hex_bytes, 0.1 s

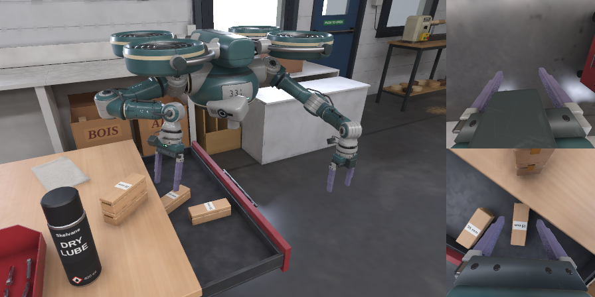R -185 521 763, -15 96 -22, -82 0 57, 72. L 431 634 903, 0 100 0, -90 0 -43, 80. Camera 1412, 0 46 89, 100 1 0

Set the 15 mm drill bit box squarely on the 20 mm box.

7B281186D7F97DB81E1B2800800800800800800000
